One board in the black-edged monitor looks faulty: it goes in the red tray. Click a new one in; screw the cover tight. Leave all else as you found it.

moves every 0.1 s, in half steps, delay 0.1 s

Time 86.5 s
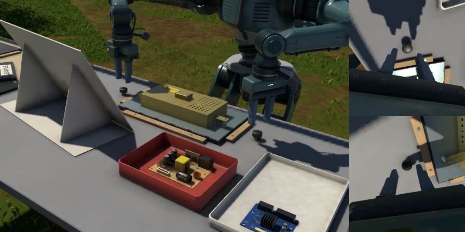C526 R461619557500600500570500429041e452559631 L562618486500600500412500453041e635555503

R498532500 L500532500
R498542500 L500542500
R498540500 L500540498
R500532500 L500532500
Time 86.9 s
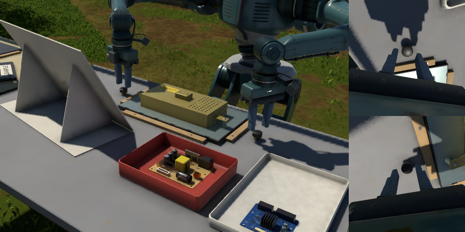C526 R461625557500600500570500429038e452561631 L562623486500600500412500453038e634557503

R500520500 L500522500
R500510500 L498510500
R500504500
hold
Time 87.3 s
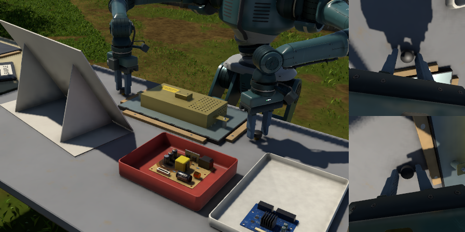C526 R460630557500600500570500429038e453563630 L562628486500600500412500453038e634560503

R500498500500500500462 L500500500500500500462
hold
R500500500
hold
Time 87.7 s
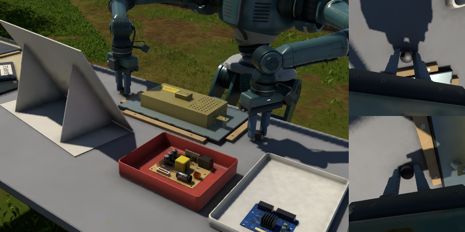C526 R461630557500600500570500429027e453563630 L562628486500600500412500453026e634560503

hold
hold
R500480500500492500500 L500480500500492500500
R500458500500484500500 L500456500500482500500
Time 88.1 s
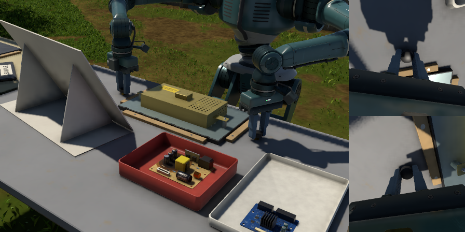C526 R461630557500600500571500429025e453563630 L562628486500600500412500452025e634560503

R503436497500474502500 L496436501500474500500
R508428494500466500500 L491430504500468500500
R517440484500464500500 L479442509500464500500
R526458471500464500500 L465460516500462500500
